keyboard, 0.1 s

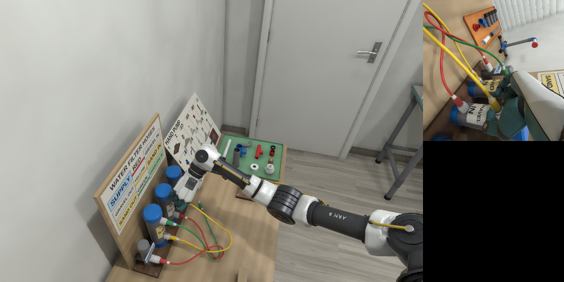R -128 842 587, -50 86 12, -23 0 -97, 15, tips 18 26 106, 18 68 107, 7 44 69, -10 41 61, -22 40 56. Base. Camera 1001, 0 67 74, 100 1 0

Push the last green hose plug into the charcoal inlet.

> d6 r10 s2 x1
